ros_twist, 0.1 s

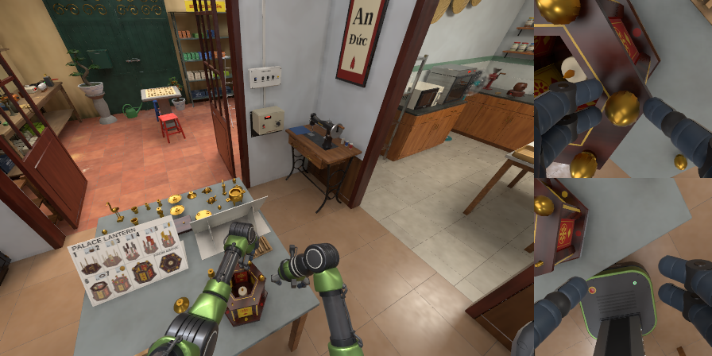R 463 -129 1096, 17 -2 -99, -9 -100 0, 53, tips 0 -36 145, 12 35 146, -12 34 146. L 622 17 985, -18 10 -98, 84 -50 -21, 30, tips 0 24 146, 12 -24 147, -12 -23 147. Base. Head -6 38. Camera 120 -10 1841, 78 -9 -62, -11 -99 0

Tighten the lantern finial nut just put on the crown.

right_twist: {linear: {x: 0.000, y: 0.000, z: 0.000}, angular: {x: 0.00, y: 0.00, z: 0.00}}
right_gripper: {position: 0.053}
right_thumb: {thumb_x: 0.000, thumb_y: 0.000, thumb_z: 0.000}
right_index: {index_x: 0.000, index_y: 0.000, index_z: 0.000}
right_middle: {middle_x: 0.000, middle_y: 0.000, middle_z: 0.000}
left_twist: {linear: {x: 0.000, y: 0.000, z: 0.000}, angular: {x: 0.00, y: 0.00, z: 0.00}}
left_gripper: {position: 0.030}
left_thumb: {thumb_x: 0.000, thumb_y: 0.000, thumb_z: 0.000}
left_index: {index_x: 0.000, index_y: 0.000, index_z: 0.000}
left_middle: {middle_x: 0.000, middle_y: 0.000, middle_z: 0.000}
cmd_vel: {linear: {x: 0.000, y: 0.000}, angular: {z: 0.00}}
head: {pan: 0.00, tilt: 0.00}
